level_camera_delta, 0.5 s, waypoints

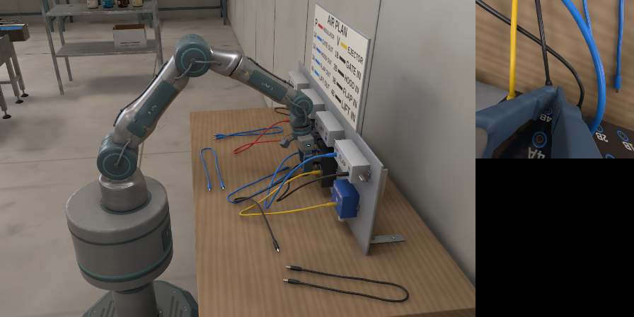R 231 795 1290, 16 99 -5, -14 8 99, 1. Base. Camera 1663, -1 50 87, 100 1 0

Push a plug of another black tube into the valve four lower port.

R488483498501498500505 B500500500
